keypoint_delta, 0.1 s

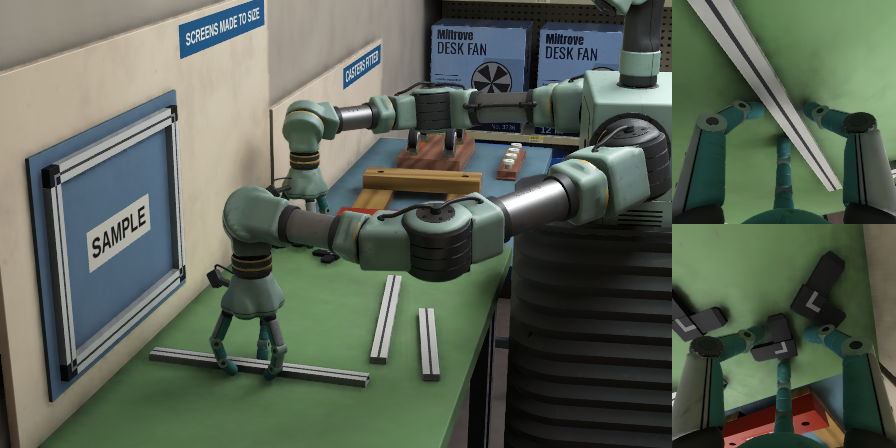R -64 717 2047, 0 100 0, -29 0 96, 51, tips 0 -34 146, 29 17 146, -29 17 146. L -125 716 1458, 0 100 0, 27 0 96, 52, tips 0 34 147, 29 -17 147, -29 -17 147. Base. Camera 1581, 0 32 95, 100 0 0

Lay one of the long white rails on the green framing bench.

R500502500499499505501499496t500503500i497498500m503499500 L500501500498500495501500506t500495500i496502500m503502500 B500500500
